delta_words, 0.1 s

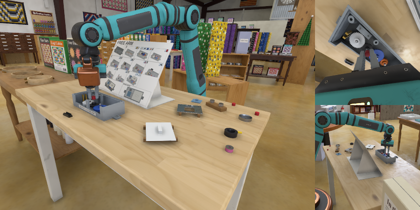R -248 218 644, 0 100 0, 96 0 27, 15. Base. Camera 277, 1 36 93, 100 -4 0

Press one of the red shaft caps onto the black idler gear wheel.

R down 21 tipaway 0 close 15 B500500500
